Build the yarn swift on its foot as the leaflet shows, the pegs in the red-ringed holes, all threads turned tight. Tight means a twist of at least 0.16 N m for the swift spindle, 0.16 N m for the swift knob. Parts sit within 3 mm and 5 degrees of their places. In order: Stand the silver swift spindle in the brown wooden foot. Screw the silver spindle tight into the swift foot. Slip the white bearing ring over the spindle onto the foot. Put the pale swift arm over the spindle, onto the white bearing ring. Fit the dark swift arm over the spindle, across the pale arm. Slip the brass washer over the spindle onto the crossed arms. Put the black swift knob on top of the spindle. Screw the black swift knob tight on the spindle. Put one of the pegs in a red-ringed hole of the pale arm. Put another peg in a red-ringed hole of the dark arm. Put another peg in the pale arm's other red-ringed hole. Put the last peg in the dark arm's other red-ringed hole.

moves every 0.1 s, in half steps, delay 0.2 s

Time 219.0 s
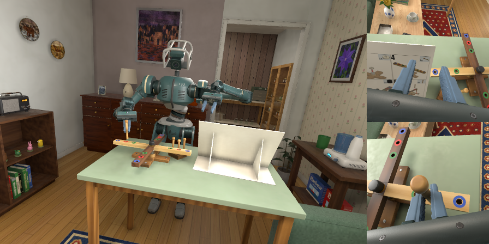C514 R425584503520568430402507479011e383581601 L535543501469564430409501541042e615524578

hold
hold
hold
R503504500
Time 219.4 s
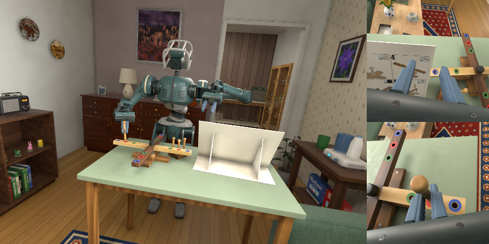C514 R423584501519568429402507480011e383581600 L535543501469564430409501541042e615524578

R504508498
R504512498
R504512498
R503512500
R501512499
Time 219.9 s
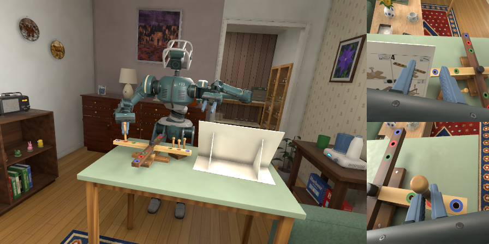C514 R424586501519568429402507480011e383581601 L535543501469564430409501541042e615524578

R500512500
R500512500
R501512501
R500510500
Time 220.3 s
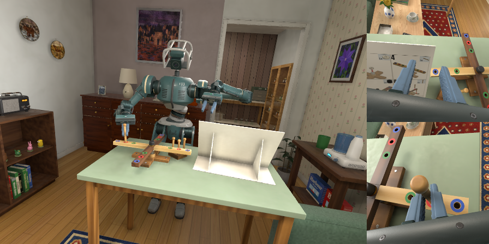C514 R424589501519568429402507480011e384582602 L535543501469564430409501541042e615524578

R500512500
R500512500
R500512500
R500514500
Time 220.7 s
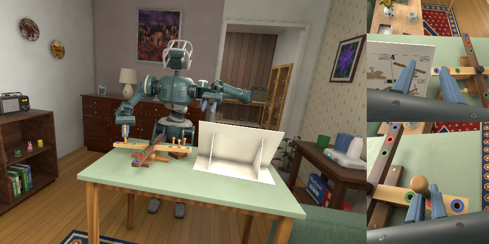C514 R424591501519568429402507480011e384583603 L535543501469564430409501541042e615524578

R500514500
R500516500
R500514500
R500514500
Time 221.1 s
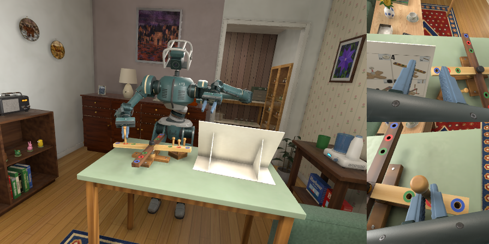C514 R424592501519568429402507480011e384583603 L535543501469564430409501541042e615524578

R500512500
R500512500
R500500500
hold
